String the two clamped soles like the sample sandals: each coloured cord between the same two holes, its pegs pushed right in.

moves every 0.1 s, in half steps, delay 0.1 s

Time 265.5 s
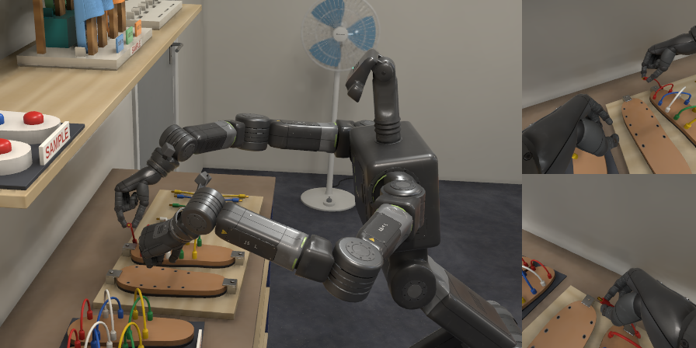C521 R428686653499591459400496492000t515536624i516559625m507545563r490543557l478542551e499658739 L453687607505588547599500489009t515471624i515436626m506456574r490460566l479461560e548667564

R489434539509466507500t501512496i502487496
R492446541509464507500t501510497i502490497
R498464542509464509500t501508498i501492498
R502476545509464509500t501509497i501491497
R504484547509466507500t501511496i501489496
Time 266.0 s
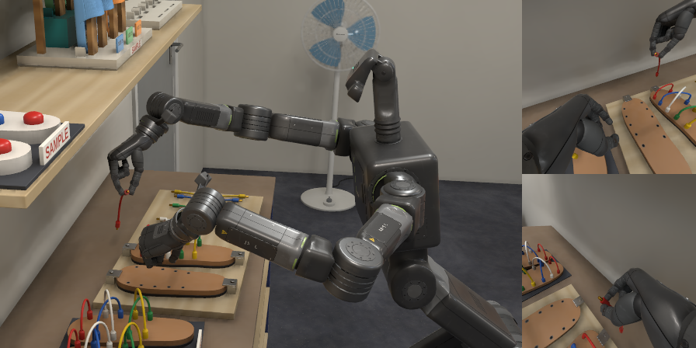C521 R425671663505594467408491461000t516536624i516559625m507545563r490543556l478542551e500652740 L453687607505588547599500489009t515471624i515436626m506456574r490460566l479461560e548667564

R506488547509466507500t501513495i502486495
R508490547509464507500t502515495i503484494
R508492547509464507500t502517494i503483493
R508490547509466507500t502519493i504481492
R508490547509466507500
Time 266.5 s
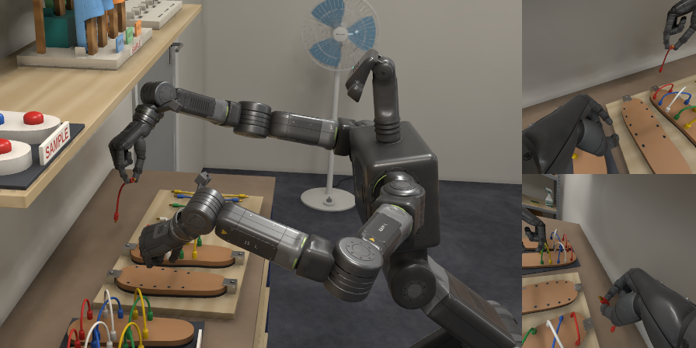C521 R426668675508597477426490434000t516537624i516558625m507545563r490543556l478542551e500651744 L453687607505588547599500489009t515471624i515436626m506456574r490460566l479461560e548667564

R511494550509464507500
R517498551509464507500e502490514
R523502554509466509500
R529502556511466510500t505517493i499481491
R532504559509466507500
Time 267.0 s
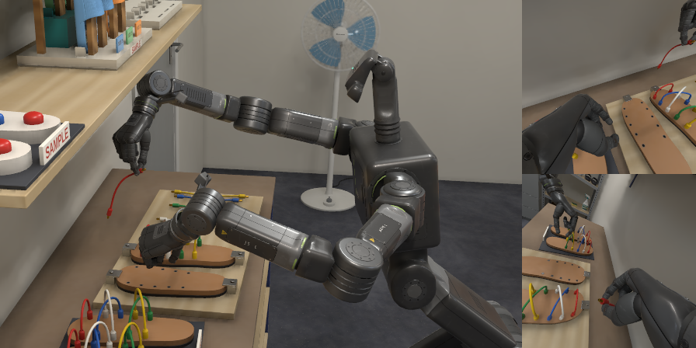C521 R429668688506599487450492414000t513538623i521558625m507545563r490543556l478542551e500650749 L453687607505588547599500489009t515471624i515436626m506456574r490460566l479461560e548667564

R535506557509466505500t507518493
R533508553509466505500
R531506551509468507500i501483493
R526504544507474505500
R521504537506478503500
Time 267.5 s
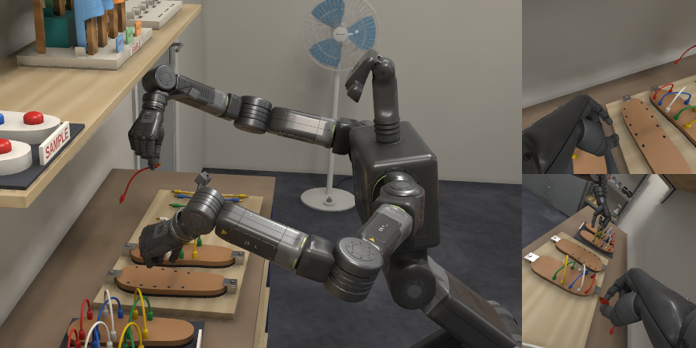C521 R437670702502600498479498402000t517536624i517557624m507545563r490543556l478542551e500653760 L453687607505588547599500489009t515471624i515436626m506456574r490460566l479461560e548667564

R513502520
R507500509502496500500
hold
hold
Rt500519492
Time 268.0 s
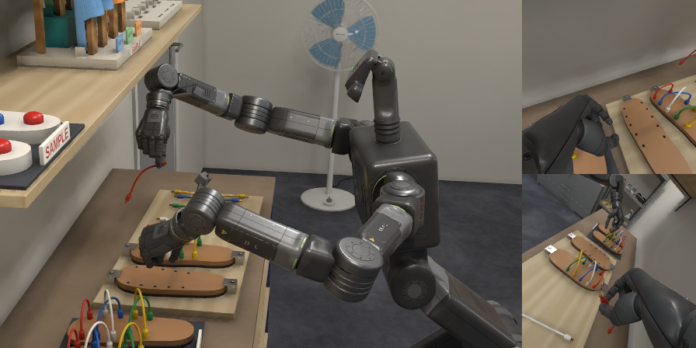C521 R439671707500600501489501401000t519537624i516557625m507545563r490543556l478542551e500654763 L453687607505588547599500489009t515471624i515436626m506456574r490460566l479461560e548667564

hold
hold
R504500503
Rt499518493
hold
